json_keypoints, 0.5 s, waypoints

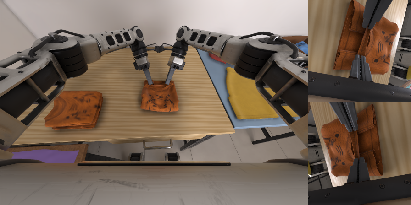R 478 -69 841, -52 31 -79, 84 1 -55, 2. L 478 20 840, -52 -31 -80, -84 -1 54, 2. Base. Head 0 58. Camera 109 0 1232, 53 0 -85, 0 -100 0
{"right": {"points": [541.1, -106.1, 936.8, 469.2, -69.2, 847.4, 487.6, -68.9, 835.4]}, "left": {"points": [540.3, 57.0, 936.1, 469.2, 19.9, 846.2, 487.5, 20.0, 834.3]}, "base": [0.0, 0.0, 0.000], "head": [0.000, 1.013]}

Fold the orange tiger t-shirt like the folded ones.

{"right": {"points": [546.3, -105.1, 939.6, 480.0, -68.8, 845.8, 497.3, -68.6, 835.7]}, "left": {"points": [544.7, 57.2, 938.7, 479.5, 20.1, 844.5, 496.8, 20.2, 834.6]}, "base": [0.2, 0.0, 0.000], "head": [0.000, 1.026]}
